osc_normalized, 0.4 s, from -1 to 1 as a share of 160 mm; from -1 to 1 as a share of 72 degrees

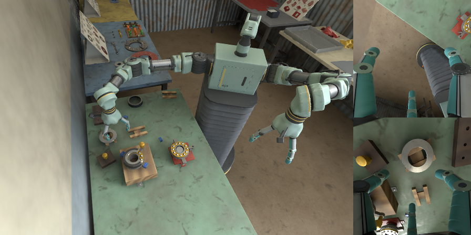R 441 -599 97, -1 1 -100, -97 25 1, 108, tips 0 -62 147, 54 31 146, -54 31 146. L 543 108 332, 0 0 -100, 0 -100 0, 142, tips 0 82 147, 71 -41 147, -71 -41 147. Base. Camera 1014 -247 928, -66 -4 -75, -15 99 7

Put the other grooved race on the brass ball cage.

[0.005, -0.184, -0.092, 0.003, -0.004, -0.030, -0.53, 0.000, 0.000, 0.000, 0.000, 0.000, 0.000, 0.000, 0.000, 0.000, 0.002, 0.001, -0.001, 0.000, 0.000, 0.000, -1.00, 0.000, 0.000, 0.000, 0.000, 0.000, 0.000, 0.000, 0.000, 0.000, 0.000, 0.000, 0.000]
